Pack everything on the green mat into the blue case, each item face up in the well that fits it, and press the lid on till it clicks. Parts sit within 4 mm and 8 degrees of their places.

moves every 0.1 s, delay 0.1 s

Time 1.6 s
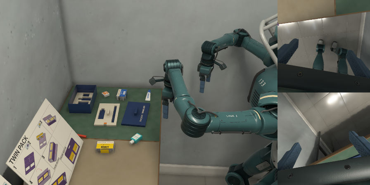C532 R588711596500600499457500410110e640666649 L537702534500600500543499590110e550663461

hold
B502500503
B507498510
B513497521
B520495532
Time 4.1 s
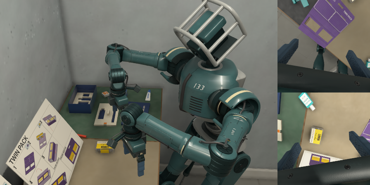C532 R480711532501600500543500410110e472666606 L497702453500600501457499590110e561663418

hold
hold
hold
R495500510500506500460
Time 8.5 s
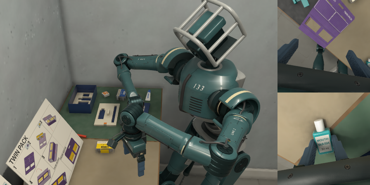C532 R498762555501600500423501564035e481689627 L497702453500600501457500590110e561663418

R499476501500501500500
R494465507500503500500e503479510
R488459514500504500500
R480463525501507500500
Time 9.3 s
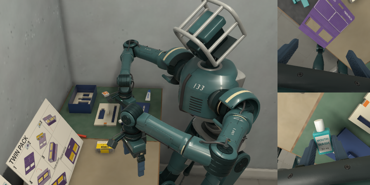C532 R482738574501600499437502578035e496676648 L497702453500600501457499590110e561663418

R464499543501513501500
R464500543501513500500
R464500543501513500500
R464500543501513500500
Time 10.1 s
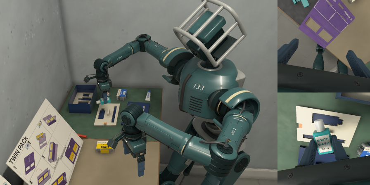C532 R450738612501600500472501596035e509674657 L497702453500600501457499590110e561663418

R464500542501512500500
R464500542501512501500
R464500542501513501500
R464503543501512501500e482501489
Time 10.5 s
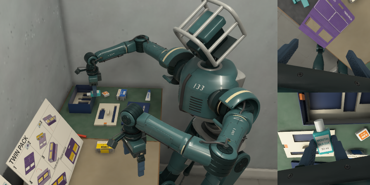C532 R435738631501600500491500600035e505675655 L497702453500600501457499590110e561663418

R465508541500511501500e478501485
R470518534501509501500e476505482
R477527525501506500500e479507481
R486530515501503500500
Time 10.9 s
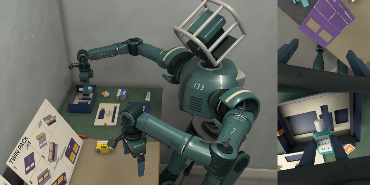C532 R422746646502600500505500600035e495677647 L497702453500600501457500590110e561663418

R493528506501502501500
R498523501
R500514499
R500507499
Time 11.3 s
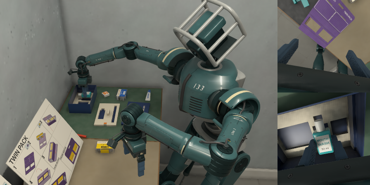C532 R421755648501600501507499600035e492680644 L497702453500600501457500590110e561663418

hold
hold
hold
R499500499499499501500
R498502499
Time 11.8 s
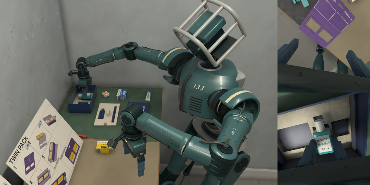C532 R420756648500600500506500600035e492680644 L497702453500600501457500590110e561663418

R498504500
R499505499
R500507499
R500509500
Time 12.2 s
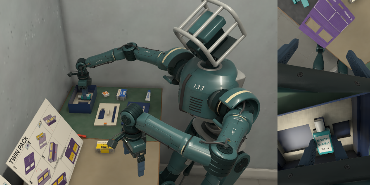C532 R420758648500600500506500600035e492681643 L497702453500600501457500590110e561663418

R500508500
R500506500
hold
hold
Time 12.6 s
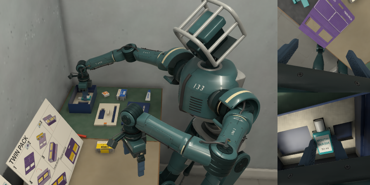C532 R420761648500600500506500600035e491682643 L497702453500600501457500590110e561663418

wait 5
R500500500500500500510
R500500500500500500507
hold
hold
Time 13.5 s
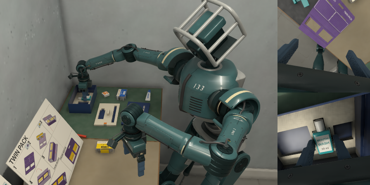C532 R420761648500600500506500600042e491682643 L497702453500600501457500590110e561663418

R500495500
R501485500500501500500
R504474502500504500500
R508465504500510500500
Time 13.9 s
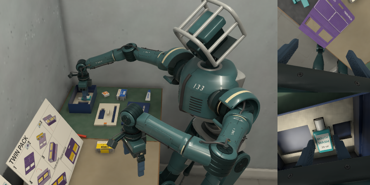C532 R420757648500600500507500600042e493680645 L497702453500600501457500590110e561663418

R517464508500516500500
R529469514500520500500
R539480519500522500516
R544493521499523500500
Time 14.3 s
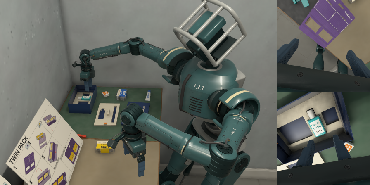C532 R430742653499600500532500595042e507675656 L497702453500600501457499590110e561663418

R541506520499523499500
R533518516500523499500
R524524511500523499500
R514525507500522499500
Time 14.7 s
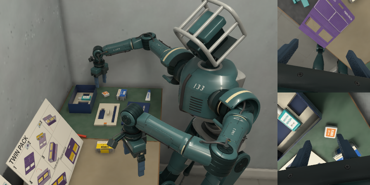C532 R446746660500600500562500578058e520673662 L497702453500600501457499590110e561663418

R506522503500519500500
R502515501500513500500
R501509501500507500500
R500503500500503500500
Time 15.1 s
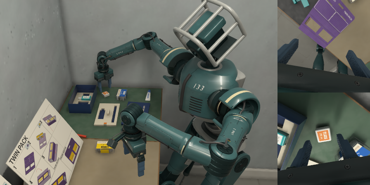C532 R449754662500600500580500560058e519673662 L497702453500600501457500590110e561663418

hold
hold
R500500500
R500502500
R499505500
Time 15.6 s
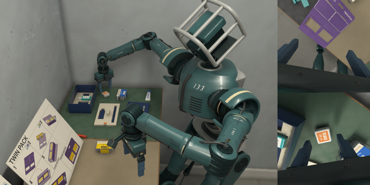C532 R449755662500600500581500559058e519673662 L497702453500600501457500590110e561663418

R499510500
R499515500
R500515500499500500500
R500511500
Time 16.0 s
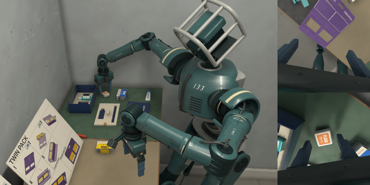C532 R448760661500600500581500559058e517674661 L497702453500600501457500590110e561663418

R500506500
hold
hold
R500500500500500500460
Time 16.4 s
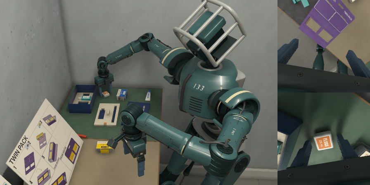C532 R448762661500600499581500559058e516674661 L497702453500600501457500590110e561663418

R500500500500500500460
R500500500500500500460
R500500500500500500460
R500500500500500500462
